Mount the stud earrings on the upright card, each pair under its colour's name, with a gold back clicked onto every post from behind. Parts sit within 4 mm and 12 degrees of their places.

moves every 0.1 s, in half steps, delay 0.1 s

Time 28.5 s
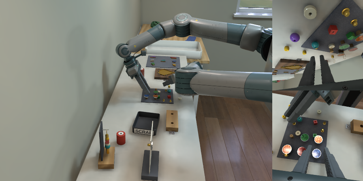C528 R518669568550586495492500400036e562582591 L544670595454562564418500442015e552607472

hold
hold
hold
hold
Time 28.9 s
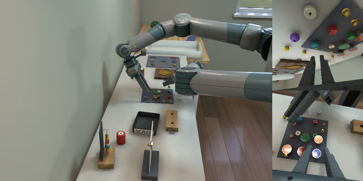C528 R518669568550586495492500400036e562582591 L544670595454562564418500442015e552607472

hold
hold
hold
hold
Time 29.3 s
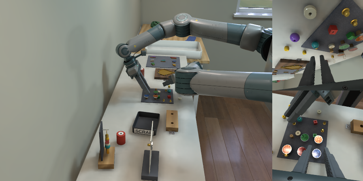C528 R518669568550586495492500400036e562582591 L544670595454562564418500442015e552607472

hold
hold
hold
hold
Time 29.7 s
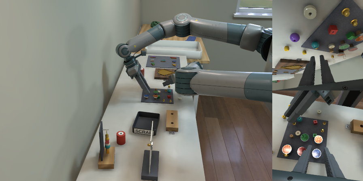C528 R518669568550586495492500400036e562582591 L544670595454562564418500442015e552607472

hold
hold
R503506497 L503508497
R503516497 L503520495
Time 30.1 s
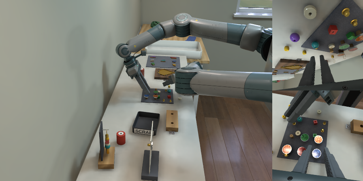C528 R518669568550586495492500400036e562582591 L544670595454562564418500442015e552607472

R503524497 L503530495
R504526499 L501532496
R504520499 L501526498
R503512497 L501518498
